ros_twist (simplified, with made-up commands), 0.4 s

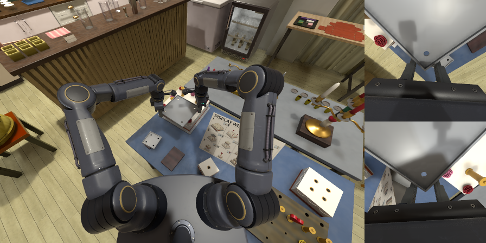R 574 -120 185, -1 -2 -100, 99 10 -1, 36. L 549 116 185, -1 2 -100, -99 -11 1, 38. Base. Head -2 56. Camera 46 -2 829, 56 -1 -83, -3 -100 0

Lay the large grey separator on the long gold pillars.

right_twist: {linear: {x: 0.147, y: -0.019, z: 0.047}, angular: {x: -0.01, y: 0.02, z: 0.05}}
right_gripper: {position: 0.033}
left_twist: {linear: {x: 0.137, y: -0.021, z: 0.049}, angular: {x: 0.02, y: 0.01, z: 0.05}}
left_gripper: {position: 0.036}
cmd_vel: {linear: {x: 0.000, y: 0.000}, angular: {z: 0.000}}
head: {pan: 0.00, tilt: 0.00}
